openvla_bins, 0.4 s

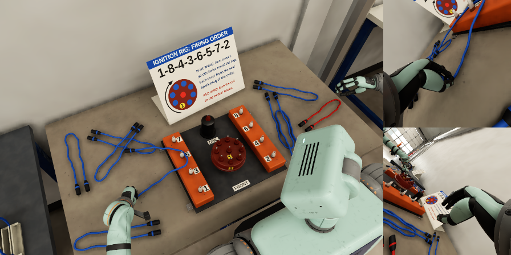R 573 -137 1089, -67 35 66, -74 -40 -54, 22, tips 13 22 105, 20 57 106, 5 57 105. L -213 271 1056, 4 50 87, 14 86 -50, 0, tips 14 -40 102, 21 -48 105, 5 -41 102. Base. Camera 1052, -3 -56 -83

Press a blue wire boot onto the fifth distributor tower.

128 128 128 128 128 128 70 128 128 128 128 128 128 128 128 128 128 128 128 128 128 128 85 150 103 103 130 76 110 127 62 115 128 128 128
